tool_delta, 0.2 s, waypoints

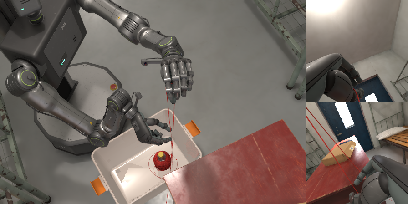R -74 1435 574, 84 55 0, 0 1 -100, 11, tips 18 34 148, 18 75 150, 8 52 89, -12 48 79, -25 47 71. L -36 990 516, 8 10 -99, -4 99 10, 13, tips 17 -40 148, 25 -71 149, 5 -72 149, -15 -72 145, -33 -75 130. Camera 2321, -8 89 45, 100 9 0

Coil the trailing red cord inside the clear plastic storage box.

R503500504500501500493t500504500i501493500m500500500r500500500l500500500 L501500500500500500499t500501500i500500500m500500500r500500500l500500500
